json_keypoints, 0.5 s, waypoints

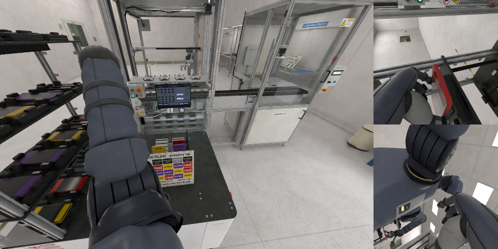R 226 -142 354, -14 98 -15, -59 4 80, 70, tips 15 -12 123, 15 101 125, 6 43 74, -10 40 66, -21 39 60. L -8 904 268, -75 28 -60, -35 -94 0, 45, tips 16 -9 125, 15 -93 126, 7 -45 63, -10 -42 56, -22 -41 51. Base. Head 57 34. Camera 97 75 643, 45 69 -57, 84 -54 0
{"right": {"points": [242.8, -259.7, 372.2, 252.9, -144.1, 317.9, 199.7, -140.4, 389.9], "thumb": [15.0, -12.4, 122.9], "index": [15.0, 101.3, 125.1], "middle": [6.4, 43.2, 73.9], "ring": [-9.8, 40.4, 66.0], "little": [-21.0, 38.8, 59.8]}, "left": {"points": [82.1, 870.3, 339.4, -19.5, 873.2, 267.7, 3.3, 934.2, 267.5], "thumb": [15.5, -8.9, 124.7], "index": [15.0, -93.3, 125.9], "middle": [6.5, -44.7, 62.7], "ring": [-9.7, -42.4, 56.3], "little": [-21.9, -41.4, 51.1]}, "base": [0.0, 0.0, 0.000], "head": [1.001, 0.601]}

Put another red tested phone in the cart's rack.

{"right": {"points": [243.3, -260.2, 371.6, 253.3, -144.5, 317.4, 200.2, -140.9, 389.4], "thumb": [14.9, -12.6, 123.6], "index": [15.0, 105.5, 123.4], "middle": [6.4, 43.2, 74.0], "ring": [-9.9, 40.5, 66.0], "little": [-20.8, 38.8, 59.8]}, "left": {"points": [13.5, 903.9, 337.9, -85.5, 914.5, 266.5, -67.9, 961.3, 266.4], "thumb": [16.0, -33.3, 121.6], "index": [16.1, -68.3, 126.2], "middle": [6.5, -44.7, 62.6], "ring": [-9.9, -41.7, 56.4], "little": [-21.4, -41.6, 51.8]}}
